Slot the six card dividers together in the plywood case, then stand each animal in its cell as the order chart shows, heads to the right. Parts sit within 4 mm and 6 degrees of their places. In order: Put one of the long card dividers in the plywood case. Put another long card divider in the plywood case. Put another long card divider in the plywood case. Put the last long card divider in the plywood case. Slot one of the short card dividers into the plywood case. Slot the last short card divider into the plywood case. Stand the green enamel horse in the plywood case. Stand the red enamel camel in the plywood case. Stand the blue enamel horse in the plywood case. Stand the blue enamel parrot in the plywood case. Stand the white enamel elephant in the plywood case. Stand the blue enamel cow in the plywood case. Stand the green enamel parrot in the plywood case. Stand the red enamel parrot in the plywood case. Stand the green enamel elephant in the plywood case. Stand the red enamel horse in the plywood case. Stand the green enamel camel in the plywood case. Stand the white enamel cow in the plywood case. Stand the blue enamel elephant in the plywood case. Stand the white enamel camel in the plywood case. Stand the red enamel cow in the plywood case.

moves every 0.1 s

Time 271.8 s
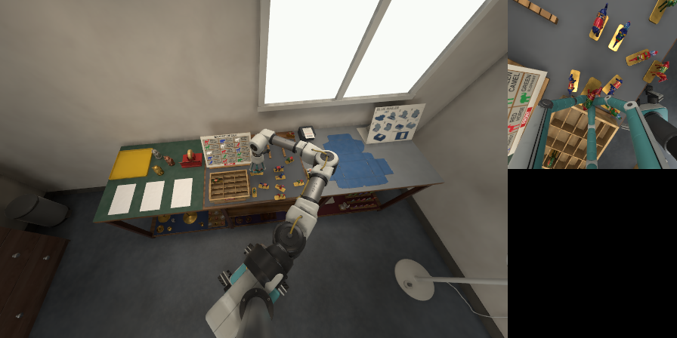C558 R509748404501600499508499400007t500482702i505502699m494502699e586658359 E456558

R424494502497498498500
R423497501497498498500
R423498501498498498500
R423499501498498498500
R422498501498498498500e420504515
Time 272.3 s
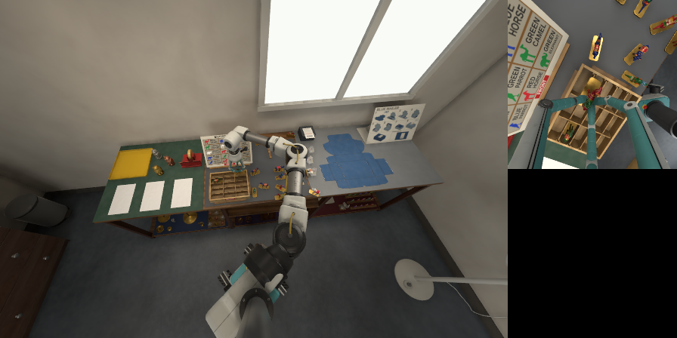C558 R476748405505600494511493401007t500482702i505502699m494502699e556661371 E456558

R422498501498498498500
R423498501498498498500
R425501501498498498500
R430504500
R445511499
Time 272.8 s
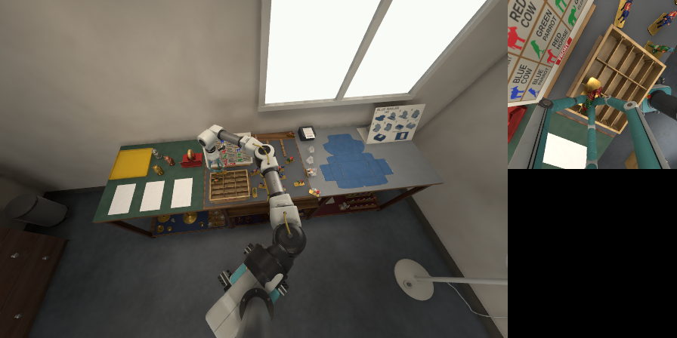C558 R445749405508599490514489402007t500482702i505502699m494502699e521663371 E456558

R463515499500500500500
R482513499
hold
hold
hold
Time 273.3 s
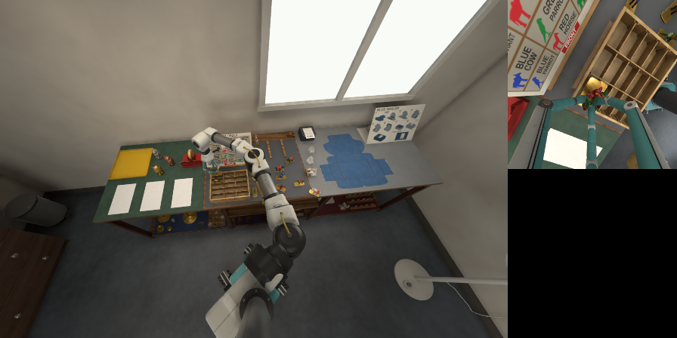C558 R438753405508599490513489402007t500482702i505502699m494502699e509666368 E456558

hold
R500510499
R500521499500500499500
R500532499
R500534499
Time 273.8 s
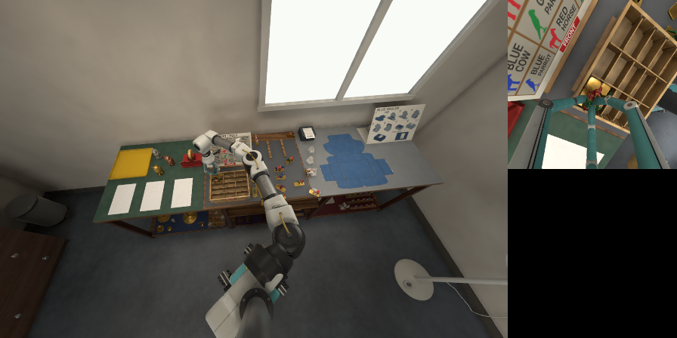C558 R438761406509599489513488402007t500482702i505502699m494502699e507669367 E456558

R500529498
R501521498
R501511498
hold
hold
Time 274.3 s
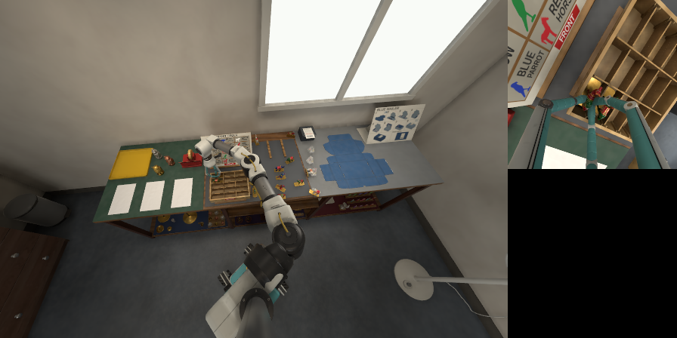C558 R438769406509599490513489402007t500482702i505502699m494502699e505674365 E456558

hold
R500498498500500500500t500507498i500501500m501501500
R500499498t500502499m500501500
R500498498t500499500m499500500
R500496498t500497501i501499500
R500492498t500497500i502499500m498499500
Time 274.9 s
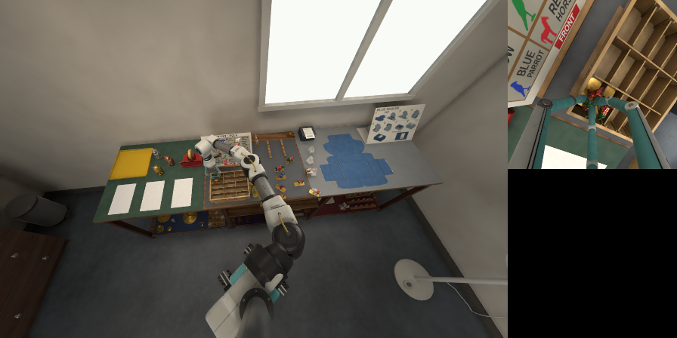C558 R438769405509599489513488402011t500480702i506504700m493503699e505674365 E456558

R501487498t500497500i503500500m497500500
R501476498t500496499i506503500m494504500
R505467498t500493498i512507500m489507500
R526470502500498500500t500494498i512508500m489508500
R551480506501497501500t500499499
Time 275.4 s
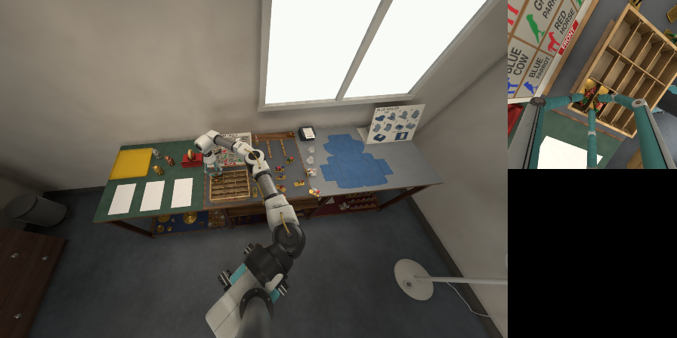C558 R443759406509599490515489402035t500472700i519511700m481510699e510669368 E456558

R571492509502494502500t500503500
R578496509503492503500t500503500
R579498509503491503500
R578498508503491503500
R578498508503491504500
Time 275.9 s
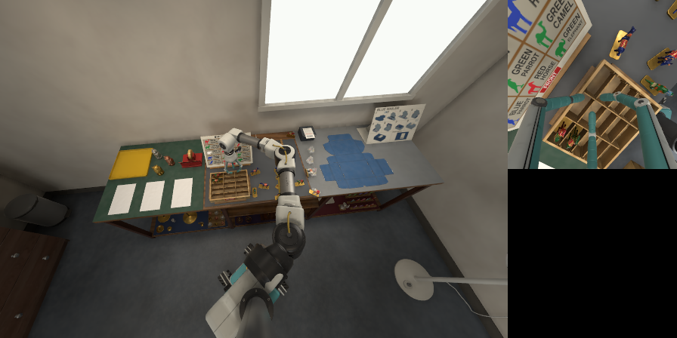C558 R475758411505600496526495404036t500475700i521512700m479512699e544665372 E456558

R578498508503490504500
R577498509503491503500
R574498509503492503500
R562498507502495502500
R547498505501497501500
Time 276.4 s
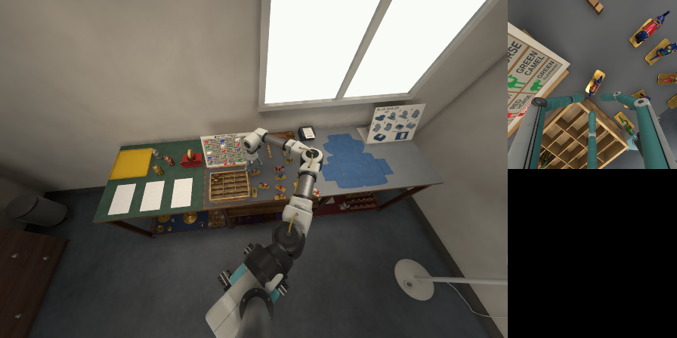C558 R505758416500600500537500407036t500475700i521512700m479512699e573663365 E456558

R527498502
hold
hold
hold
Rt500493500i494497500m505498501
R500499499
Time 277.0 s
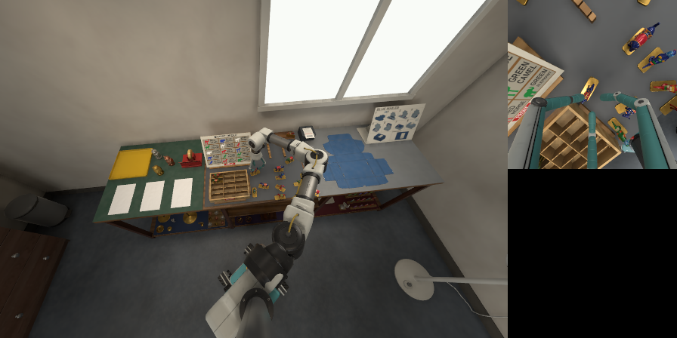C558 R510758417500600500538500408036t500474700i520512700m480511699e578662363 E456558

Rt500493500m505497501
Rt500493500i494497500m506496500
Rt500494500m505497499
Ri497498500
hold
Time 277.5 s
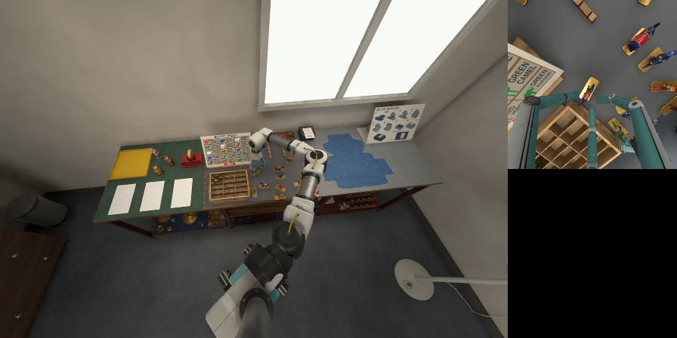C558 R510758417500600500538500408030t500462700i512507700m488507699e578662363 E456558

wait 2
R500510498500499500500e496501502
R500522498500498500500
R501531498500498500500
R500531498
R499524500
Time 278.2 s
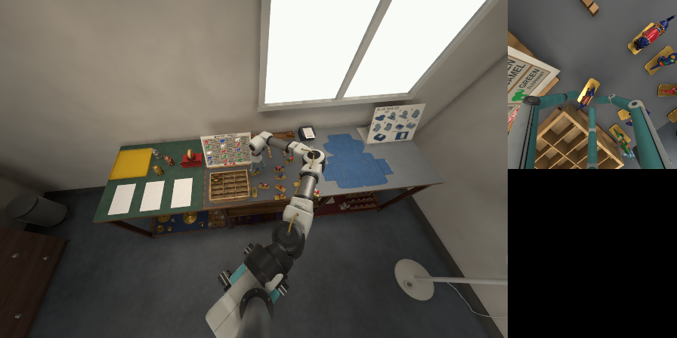C558 R510767417500600500540500408030t500462700i512507700m488507699e576664364 E456558

R499515501
R499507502
R499502500
hold
hold
Rt500508500i495497500m505497500
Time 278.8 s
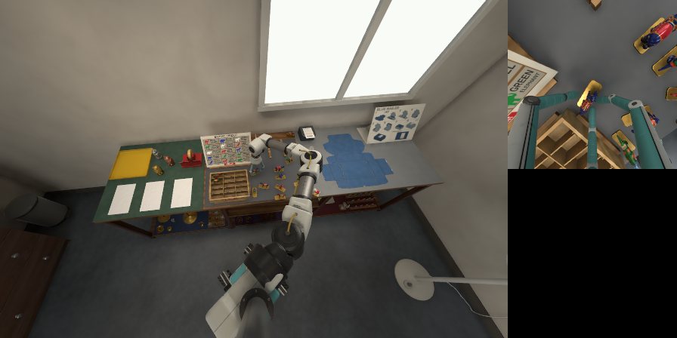C558 R510771418500600500540500408030t500462700i512507700m488507699e574665365 E456558

Rt500503502
Rt500503502i495497500m505497500
Rt500504501
Rt500507500
Rt500507500
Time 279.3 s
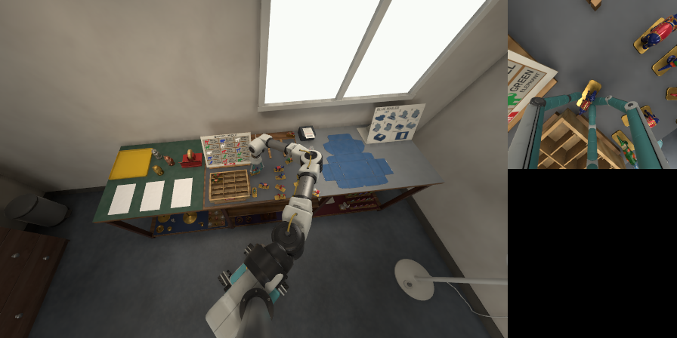C558 R510771418500600500540500408016t500471701i506504700m494503699e574665365 E456558

Rt500507500
Rt500507500
Rt500508499
Rt500508499
Rt500508499
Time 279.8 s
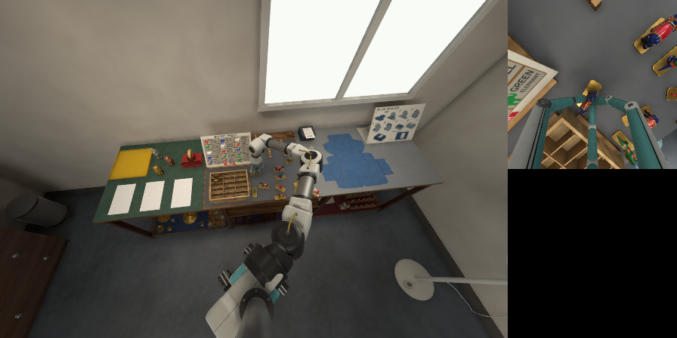C558 R510771418500600500540500408010t500480701i506504700m494504699e574665365 E456558

Ri499498499m501499500
Ri499497499m502497500
R500497498i498495499m503495500
R500493498i498493498m503493499
R500486499i497492498m503492498
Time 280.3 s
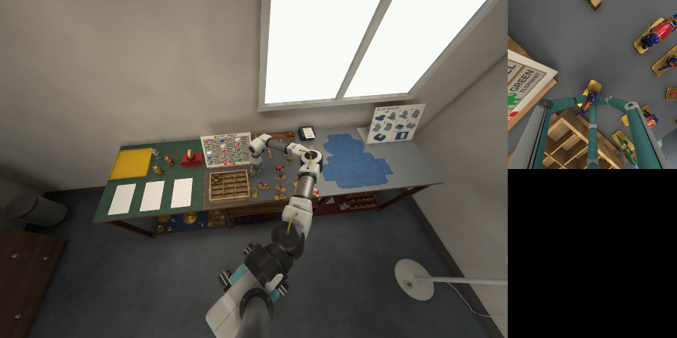C558 R510771417500600500540500408009t500481702i506504700m495504701e575665365 E456558

R500475499
R500467498
R500463498
R500466498
R499477498
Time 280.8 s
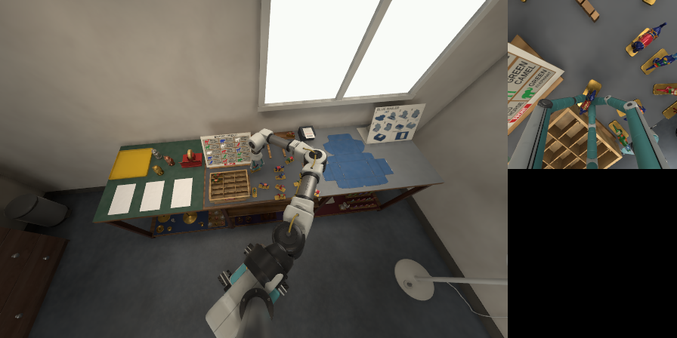C558 R510759418500600500540500408008t500480702i505502699m495502700e577662364 E456558

R499488499
R500495499
hold
hold
R493487491500501500500
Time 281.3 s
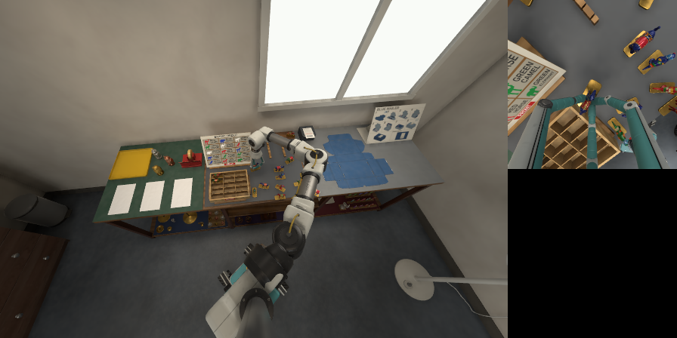C558 R510756418500600500540500408008t500480702i505502699m495502700e578661364 E456558

R483477482500503500500
R467475465501510500500
R455482452501516500500e490494505
R447492443501520500500
R446499443501521500500
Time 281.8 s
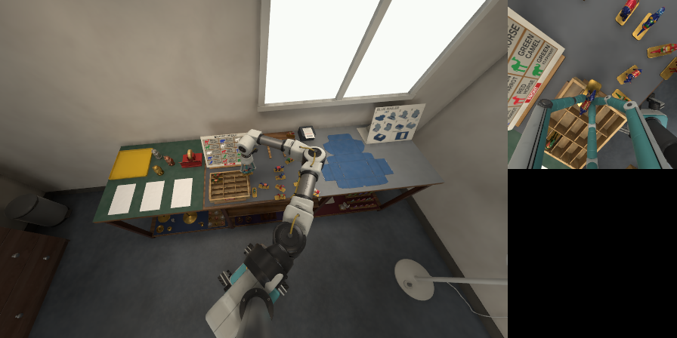C558 R493749401500600502522502402008t500480702i505502699m495502700e575659365 E456558

R457509454500516500500
R470516467500510500500
R485514482
hold
hold
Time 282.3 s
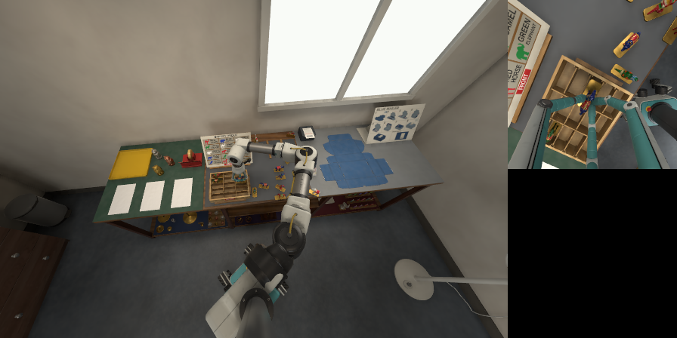C558 R484754390501600502510502401008t500480702i505502699m495502700e568662368 E456558

hold
hold
R499510499
R499521499
R499532498
R500534499
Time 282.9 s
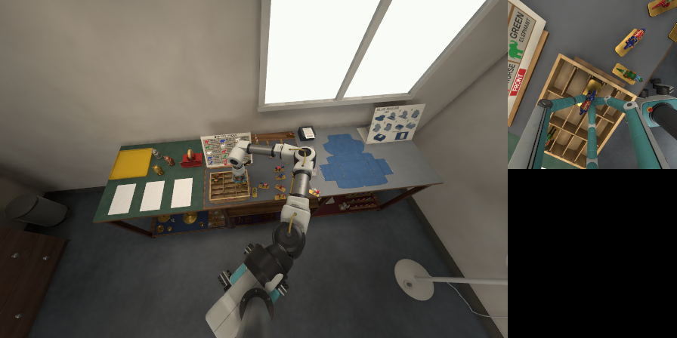C558 R483761390500600501510501401008t500480702i505502699m495502700e566664368 E456558

R500529498
R500521498
R500511498
hold
hold
